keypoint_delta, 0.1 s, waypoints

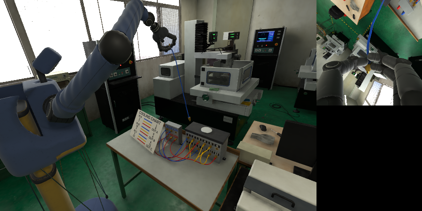R 83 62 1179, 50 67 55, -86 47 22, 1, tips 0 -14 159, 15 5 158, -15 14 161. Base. Camera 1787, -3 40 92, 100 7 0

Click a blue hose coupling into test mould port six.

R481504477493507500500503497t500514491i500492494m500485492 B500500500
